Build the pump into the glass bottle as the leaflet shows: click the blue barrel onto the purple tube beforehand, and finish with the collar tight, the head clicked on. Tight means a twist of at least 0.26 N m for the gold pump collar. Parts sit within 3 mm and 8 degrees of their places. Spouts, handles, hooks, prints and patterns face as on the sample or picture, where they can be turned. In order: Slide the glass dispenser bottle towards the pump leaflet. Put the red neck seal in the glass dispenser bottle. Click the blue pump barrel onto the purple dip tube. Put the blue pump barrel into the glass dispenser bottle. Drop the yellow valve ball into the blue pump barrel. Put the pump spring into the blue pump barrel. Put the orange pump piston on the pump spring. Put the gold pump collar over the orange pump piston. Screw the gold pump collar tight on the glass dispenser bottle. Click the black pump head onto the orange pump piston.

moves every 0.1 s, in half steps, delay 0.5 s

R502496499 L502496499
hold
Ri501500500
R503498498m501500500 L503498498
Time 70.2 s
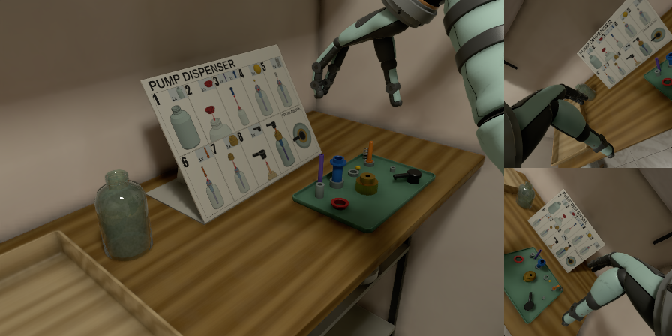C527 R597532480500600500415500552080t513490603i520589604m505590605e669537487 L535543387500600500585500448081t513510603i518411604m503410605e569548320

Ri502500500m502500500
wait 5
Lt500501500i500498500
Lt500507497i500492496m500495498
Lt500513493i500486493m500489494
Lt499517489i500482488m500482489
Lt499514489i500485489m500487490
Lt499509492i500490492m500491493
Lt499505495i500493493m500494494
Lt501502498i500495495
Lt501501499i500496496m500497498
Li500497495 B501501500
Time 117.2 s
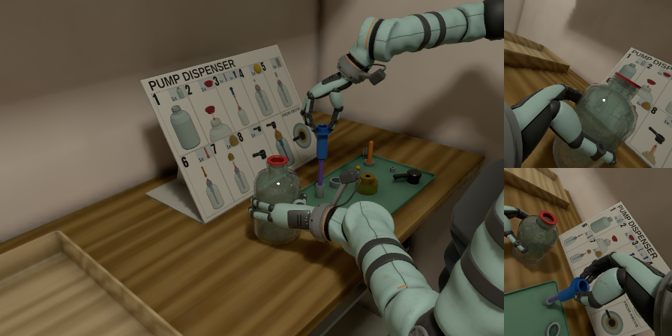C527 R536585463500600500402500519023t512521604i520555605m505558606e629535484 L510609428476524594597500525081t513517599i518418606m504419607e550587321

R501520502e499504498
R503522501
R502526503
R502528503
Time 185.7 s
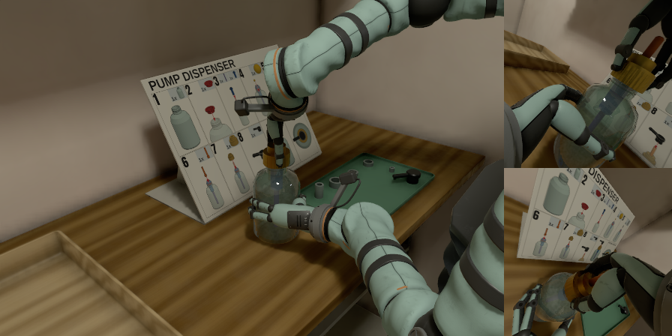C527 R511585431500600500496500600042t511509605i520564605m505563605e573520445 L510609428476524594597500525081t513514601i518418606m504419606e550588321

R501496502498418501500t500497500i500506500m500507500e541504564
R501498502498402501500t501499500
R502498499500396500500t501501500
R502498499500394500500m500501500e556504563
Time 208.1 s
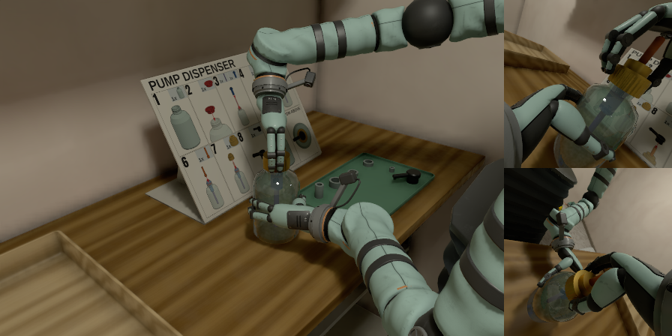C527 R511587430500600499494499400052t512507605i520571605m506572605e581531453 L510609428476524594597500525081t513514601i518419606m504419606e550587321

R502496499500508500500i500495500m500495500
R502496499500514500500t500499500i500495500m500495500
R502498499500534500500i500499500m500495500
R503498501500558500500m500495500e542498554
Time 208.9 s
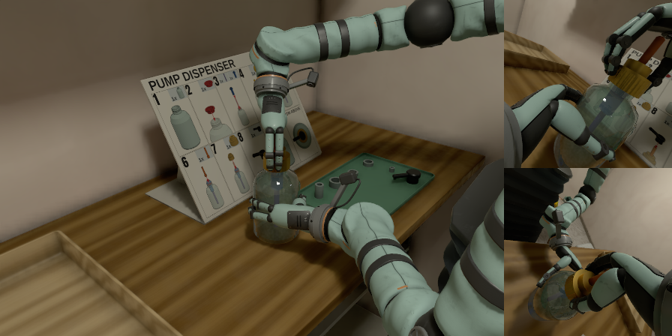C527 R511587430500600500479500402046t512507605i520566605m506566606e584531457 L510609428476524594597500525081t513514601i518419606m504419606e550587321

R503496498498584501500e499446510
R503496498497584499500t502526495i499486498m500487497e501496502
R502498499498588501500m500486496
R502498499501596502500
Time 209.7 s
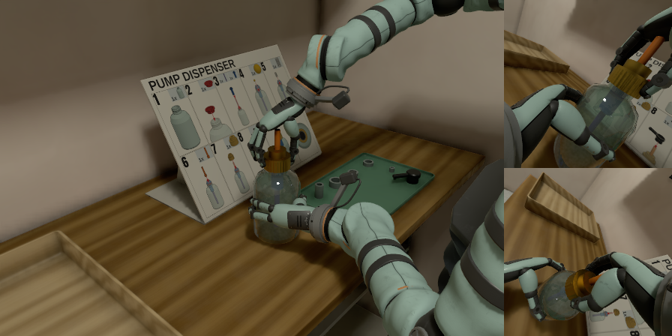C527 R511588431501600499400501498042t511510604i521565605m505564605e593520470 L510609428476524594597500525081t513514601i518419606m504419606e550587321

R502496499503606498500
R503496498502590499500e452488426
R505498497502570499500
R504496500502540499500t505526495i498487497m500488496
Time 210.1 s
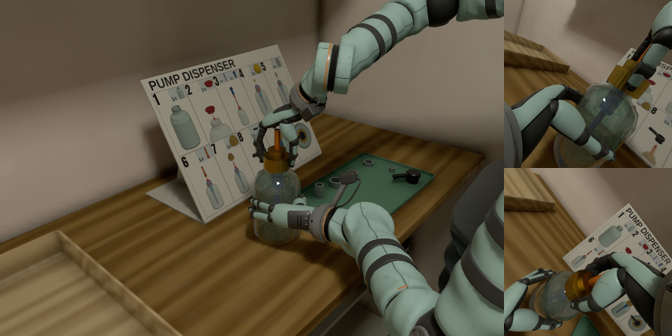C527 R511588432500600498430501571042t511509604i521564605m505564605e584522461 L510609428476524594597500525081t513514601i518419606m504419606e550587321

R503496498501514497500
hold
hold
R502496499500498500500t504520497i499490498m500491497
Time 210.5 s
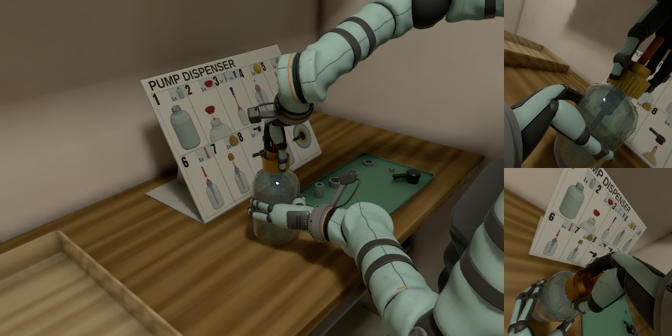C527 R511588431499600500490500600042t510509604i521564605m505563605e574520446 L510609428476524594597500525081t513514601i518419606m504419606e550588321

R502496499500494500500t501507500i500497500m500497500
R502498499499492498500t500499500i500501500m500501500
R502498499499488498500t499499500i500501500m500501500
R502498499500472500500t500499500i500502500m500502500
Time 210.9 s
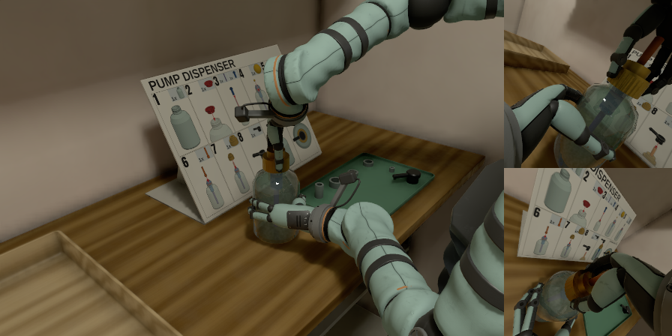C527 R511588431500600500496500600042t511509604i520564605m506563605e573520444 L510609428476524594597500525081t513514601i518419606m504419606e550588321

R503498501500450500500t500498500i500502500m500502500
R503496501500424500500t501496500i500506500m500507500
R502496499500406500500t501497500
R502498499498398501500t501499500m500504500e552502569
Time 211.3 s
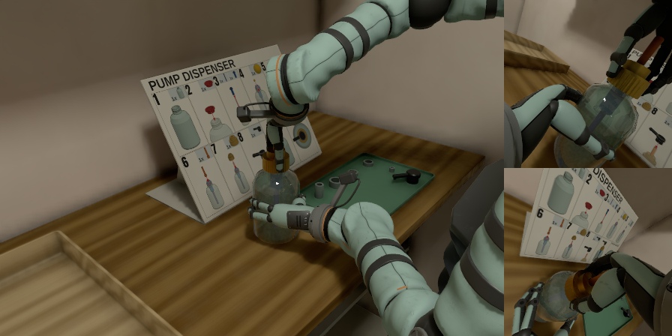C527 R511588431500600500490500600046t511507604i520566606m505565605e574520445 L510609428476524594597500525081t513514601i518419606m504419606e550588321

R502498499498396501500t501502500
R502496499500396500500t501503500
R501498497500398500500
R501498497497402499500
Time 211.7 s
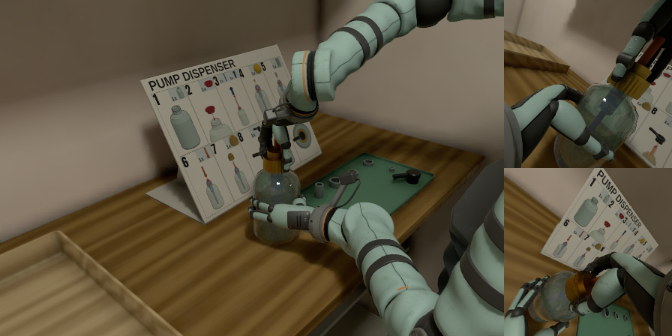C527 R511588431500600500440500580054t512504604i520571606m505571605e581522457 L510609428476524594597500525081t513514601i518419606m504419606e550588321

R502498499497406499500
R500496500498412501500
R497496499498414501500e502538495
R499496498498412501500
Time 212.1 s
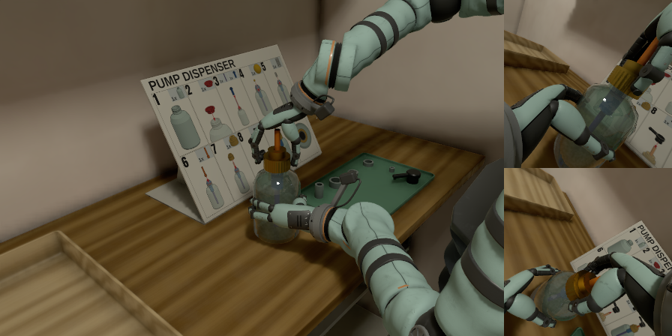C527 R511588431501600501401501513053t513506604i520572605m505572605e592521469 L510609428476524594597500525081t513514601i518419606m504419606e550587321

R503496498498404501500
R503496496498404501500
R503498494498422501500
R503498494501446502500
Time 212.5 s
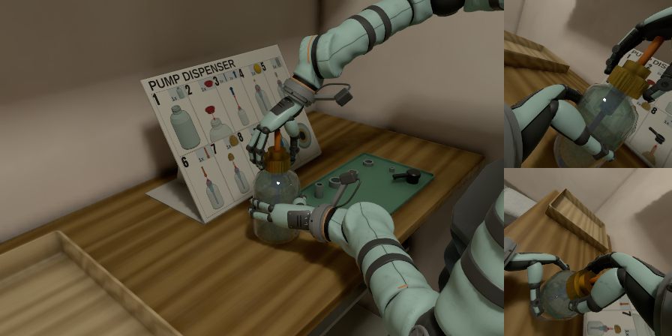C527 R511588431501600501415501447053t513506604i520572605m505572605e594522470 L510609428476524594597500525081t513514601i518419606m504419606e550587321

R503496496501474502500
hold
R503496501502500499500
Rt499501500
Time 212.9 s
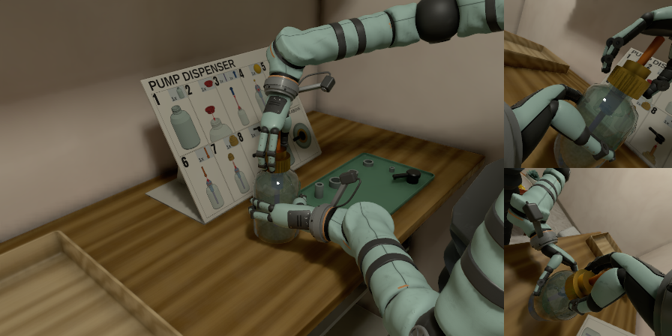C527 R511588430500600499467499406053t513506604i520572605m505572605e587531461 L510609428476524594597500525081t513514601i518419606m504419606e550587321

hold
Rt500505500i500496500m500495500
R502498499500502500500
R502496499500504500500t501500500i500495500m500495500
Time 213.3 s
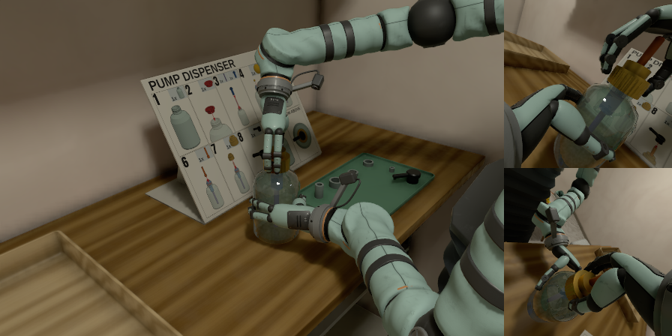C527 R511588430500600499478499402053t513506604i520572605m505572605e584531458 L510609428476524594597500525081t513514601i518419606m504419606e550587321

R502496499500506500500t500499500i500495500m500495500
R502498499500516500500i500495500m500495500
R503498501500536500500i500495500m500495500
R503498501500558500500t500505500i499499500m500499499
R502498503503580501500t501515499i499495499m500495498
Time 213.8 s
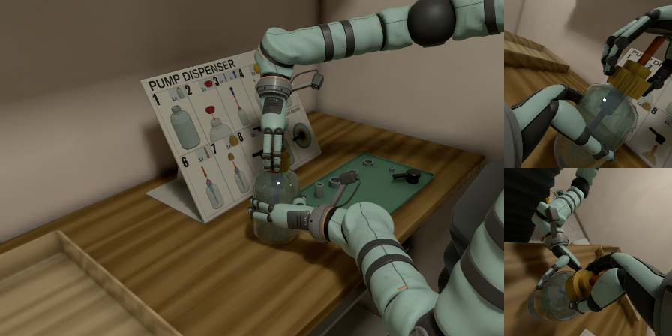C527 R511588430500600500477500403047t513508605i520568605m505567606e584531458 L510609428476524594597500525081t513514601i518419606m504419606e550587321

R502498503503592501500t502524497i499491498m500491497e533452546
R503498501498592501500t502526496i499488498m499488497
R503498498498588501500t502526495i499486497m499486496
R503498498500588500500e501492502
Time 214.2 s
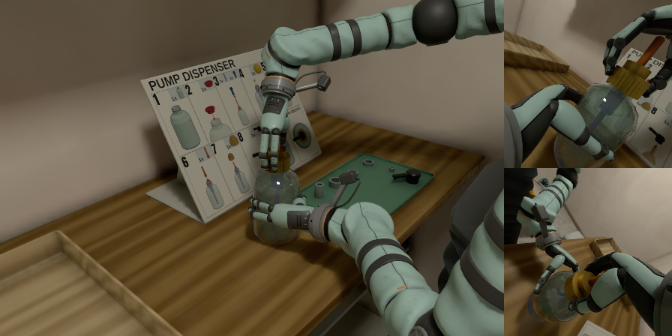C527 R511588430501600500452500412046t512506604i520565606m505564606e590531464 L510609428476524594597500525081t513514601i518419606m504419606e550587321

R502498499498592501500
R500496500499582503500
R501496502501562502500
R500496500500536500500
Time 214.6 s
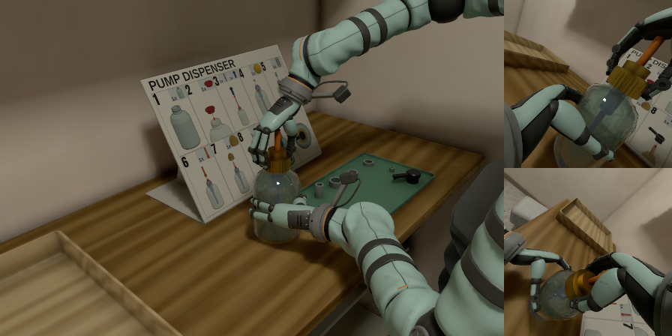C527 R511588431501600501407501463042t512509605i520565605m505564605e593519471 L510609428476524594597500525081t513514601i518419606m504419606e550587321

R502496499500514500500t506526495
hold
Rt508526495i497488498
R502496499502502499500
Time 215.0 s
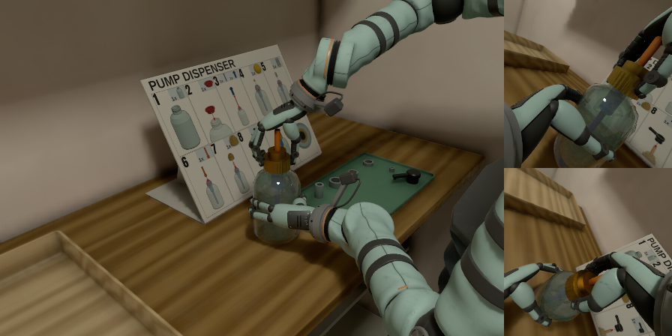C527 R511588431500600499402500522042t510509604i521564605m505564605e592523469 L510609428476524594597500524081t513514601i518419606m504419606e550587321

R502496499502520499500
R502496499500540500500
R502496499501550502500
R503496501501550502500t510527495
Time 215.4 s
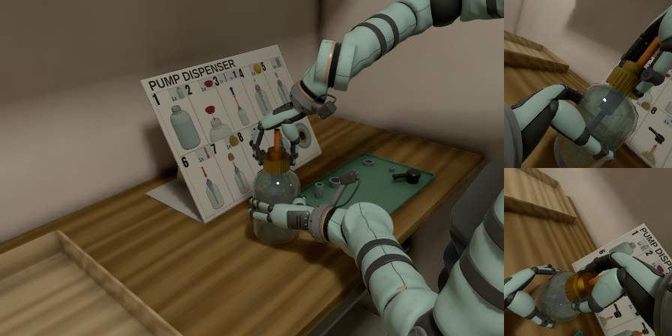C527 R511588431500600499404500527042t509509604i521564605m505564605e591523468 L510609428477524594597500524081t513514601i518419606m504419606e550587321

R503496501500532500500
Rt516527495
Li500519501m499510500
Rt519527495
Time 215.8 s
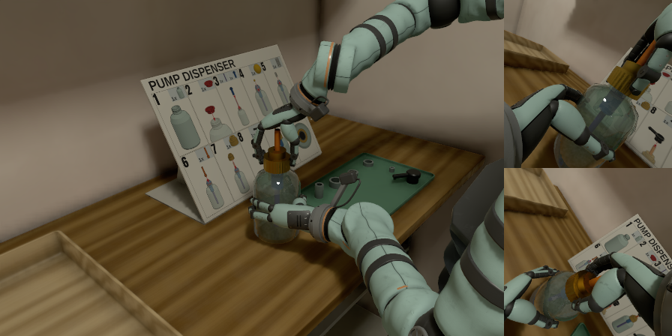C527 R511588431500600500413500549042t506509604i521564605m505564605e588524465 L510609428477524594597500524081t512514601i518419606m504419606e550587321

Rt514522497i497490498m499488497
Rt506508500i499496499m500495499
R502494499500506500500t499500500i500501500m500501500
Rt500499500m500501500
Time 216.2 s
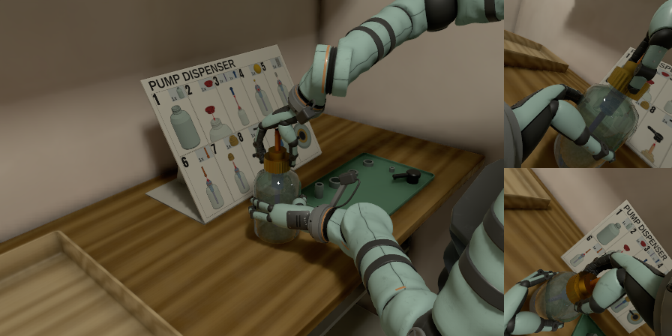C527 R511588431500600499420500560041t504510604i521563605m506565605e587525463 L510609428478524595597500523081t512515601i519419607m504420606e549587321

Rt501498500i499502500m500502500
R503494501t501498500i499502500m500502500
R503492501t501496500i500506500m500505500
R502484499t504492500i499511500m500510500
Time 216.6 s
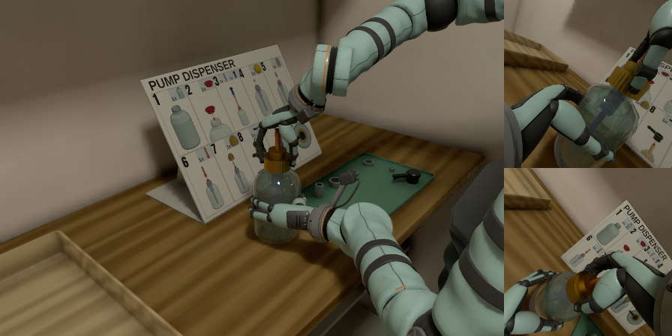C527 R511588431500600499420500560043t504509604i522564605m506565605e586525463 L510609428478524594597500523081t512515601i519419607m504420607e549587321

R502472499t506494501i499511500m499510500
R504448500t506496501i499507500e499464507
R511428503t505499501
R539454520500510500500t503501500
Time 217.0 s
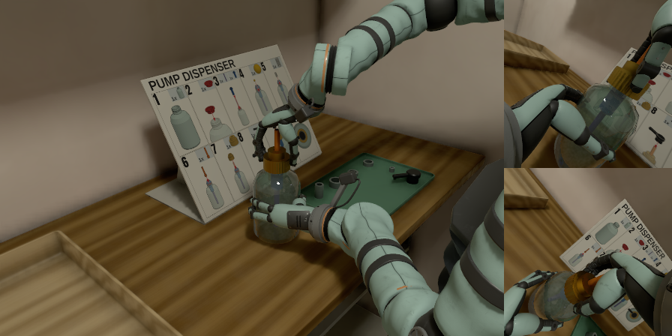C527 R511587431500600500421500561048t504507604i521566605m506567605e586524463 L510609428476524594597500524081t513514601i519419606m504420607e550587321

R569498537500522500500
R583524545502526499500
R585538546501526497500
R587542545499526498500
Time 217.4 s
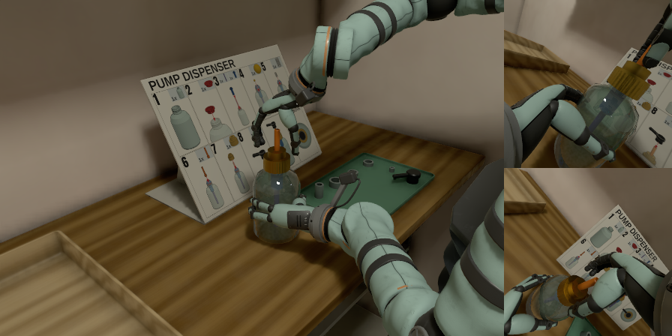C527 R511579432500600500421500562065t510500605i520577605m505577606e586520464 L510609428476524594597500525081t513514601i519419606m504419607e550587321

R587542545500528500500
R585542546502528499500 Lt500487503i498520501
R584542544501526497500
R586542543499526498500e553512525
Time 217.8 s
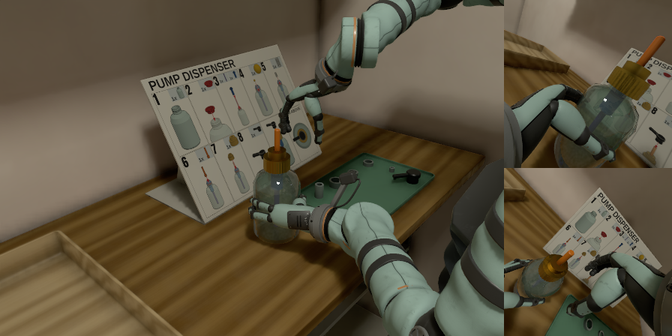C527 R526579440500600500431500573064t512501605i520578606m505578605e594516471 L510609428476524594597500525081t513514601i519419606m504419607e550587321

R585542546500526500500
R584540544501526497500
R584538544501526497500
R584540544502526499500
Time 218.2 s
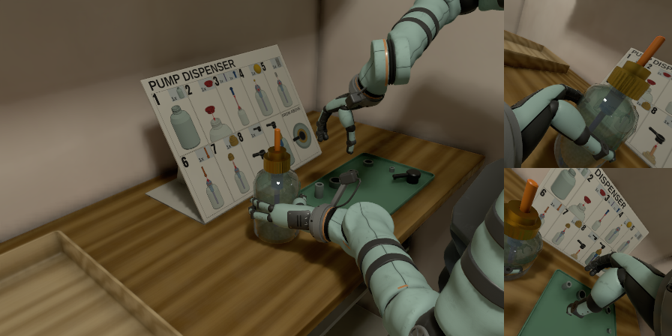C527 R547590451500600500450500586064t512501604i520578606m505578605e608521480 L510609428476524594597500525081t513515601i518419606m503420607e550587321

R582540544500526500500
R582540544500526500500
R582540544500526500500
R578536541502524499500e575526499
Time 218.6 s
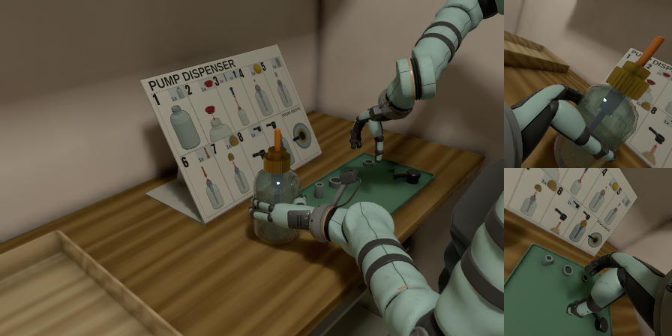C527 R566600462500600500468500595064t512501604i520578606m505578605e622524485 L510609428476524594597500525081t513515601i518419606m503419607e550588321

R571532536502520499500e577530494
R551524526500516500500e557524491
R532514516500510500500e539518492
R516504507502504499500e520512495
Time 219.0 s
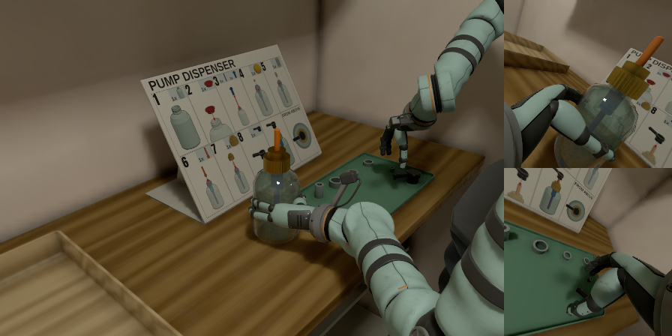C527 R584609472499600499488501599064t512501604i520578606m505578605e637527487 L510609428476524594597500525081t513514602i518418606m503419607e550588321

hold
hold
hold
hold
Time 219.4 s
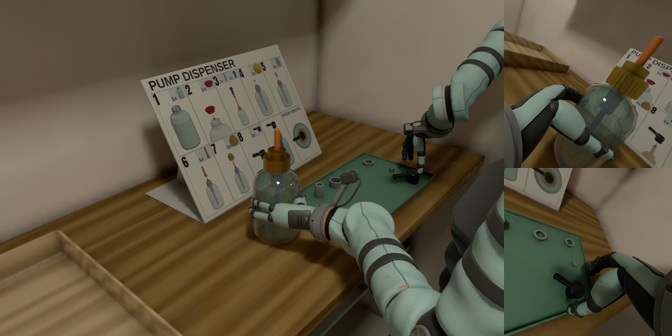C527 R596615479500600499500501600064t512501604i520578606m505578605e651532486 L511609428476524594597500525081t513514602i518418606m503418607e550587321

hold
R500498496
hold
hold
R498502497t500502500i500499500m500498500
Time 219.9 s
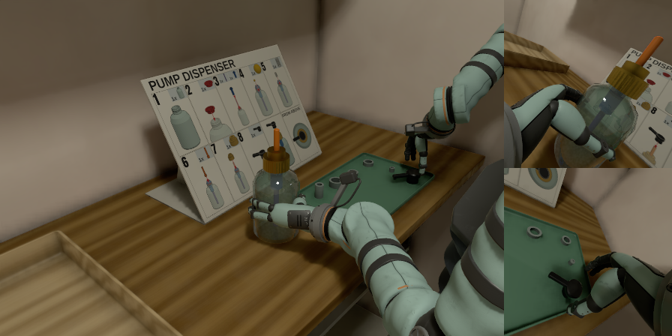C527 R596615479500600500500500600064t512501604i520578606m505578605e652533486 L510609428476524594597500525081t513514602i518418606m503418607e550588321

R497510499t500505500i500496500m500495500
R499518498e501520493
R499522498t500505500i500496500m500495500e509530488
R499518498t500505500i500496500m500495500e510528490 Lt499487502m501512499
R501512497i500496500m500495500e507520492
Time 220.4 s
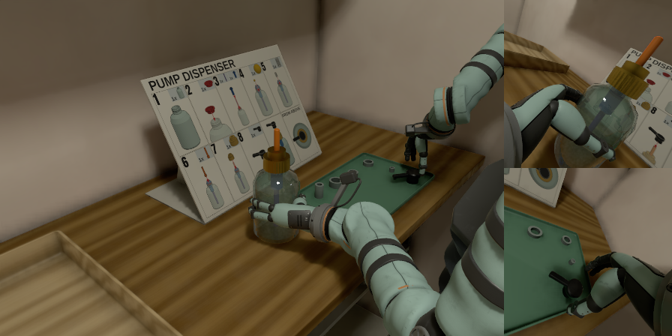C527 R596616479500600500500500600064t512501604i520578606m505578605e651533486 L510609428476524594597500525081t513514602i518418606m503418607e550588321

Rt500504500i500495500m500495500e504510495
R499498498t500504500i500495500m500495500
Rt500504500i500495500m500495500
Rt500504500i500495500m500495500
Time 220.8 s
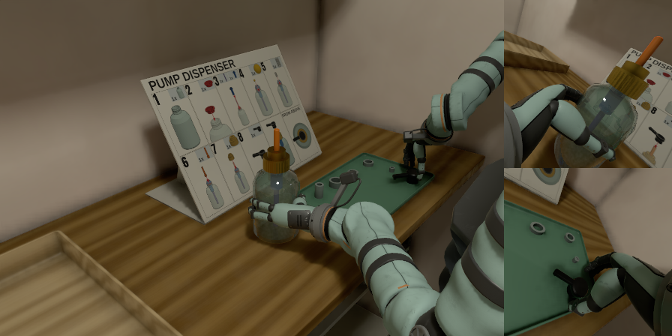C527 R596620479500600500500500600055t512506604i520574605m505573605e652537484 L510609428476524594597500525081t513514602i518418606m503418607e550587321

Rt500504500i500495500m500494500
Rt500504500i500494500m500495500
Rt500504500i500494500m500494500
Rt500504500i500494500m500494500
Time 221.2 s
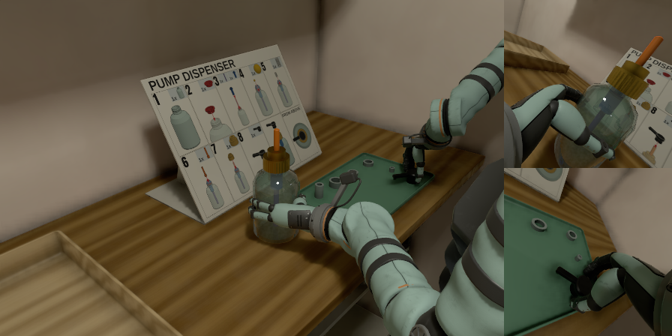C527 R596622479500600500500500600044t512511605i520568606m505566606e653540483 L510609428476524594597500525081t513513602i518418606m504418606e550587321

Rt500504500i500494500m500494500
Rt500499500i500494500m500500499
Rt500503500i499498500m500497499
Rt501511498i499497499m500495498
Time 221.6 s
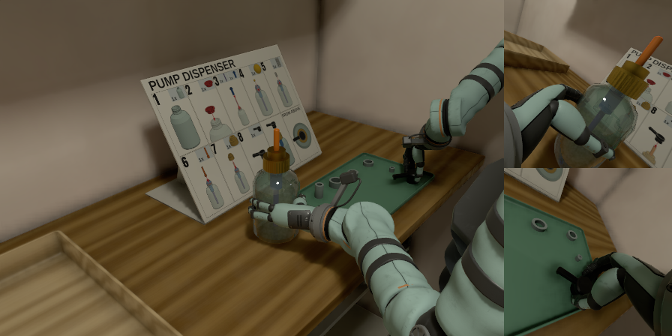C527 R596622479500600500500500600033t513515605i520561606m505560606e653540483 L510609428476524594597500525081t513513602i518418606m504418606e550587321

Rt501515497i499496498m500493498
Rm500494498
R501496497t501514497i499493498m500493498
R501484497
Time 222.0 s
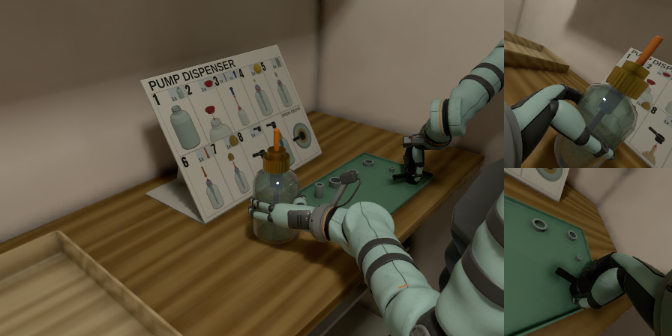C527 R596622479500600500500500600029t512515605i521556606m505557606e653540483 L510609428476524594597500525081t513513602i518418606m504418606e550587321

R501466497
R497440495
R489418492
R470412483500496500500t501515497m500492497
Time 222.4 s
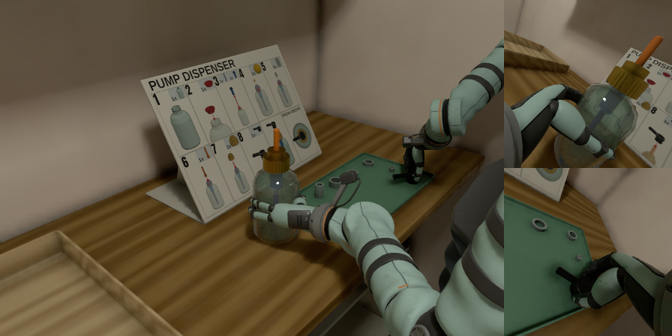C527 R596622479500600500500500600027t513517604i520557605m505557605e653540483 L510609428476524594597500525081t513513602i518418606m504418606e550587321

R448416469500488500500t501516496i499492498m500491497e461470513
R432430460499484498500t501518496i499491498m500490497e439484509
R419446454499482498500e425496505
R414454449500480500500
